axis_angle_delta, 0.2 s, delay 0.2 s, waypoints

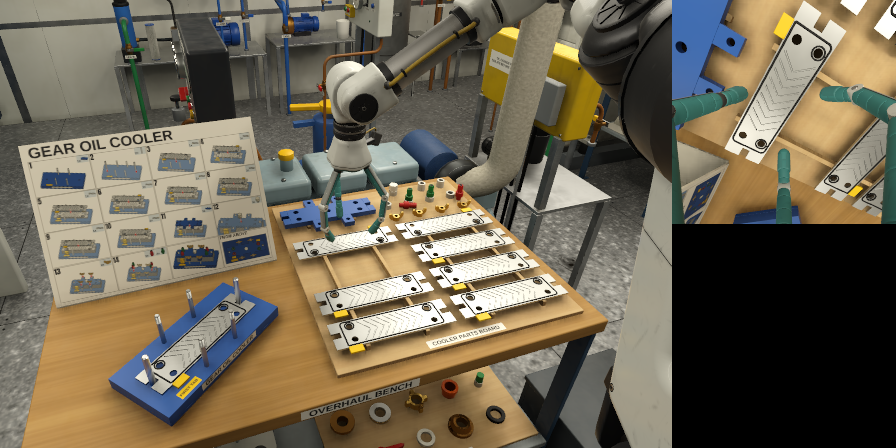R 311 -600 923, 0 0 -100, -42 91 0, 87, tips 0 -50 199, 43 25 199, -43 25 199. Base. Camera 244 213 1483, 9 -82 -56, -99 -12 1

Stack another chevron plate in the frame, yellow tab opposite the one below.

position: 0.0 0.0 -0.8; rotation: -0.99 0.10 -0.10 0.3; gripper: 8.8; thumb: 0.0 0.0 0.0; index: 0.0 0.0 0.0; middle: 0.0 0.0 0.0
base: 0.0 0.0 0.1
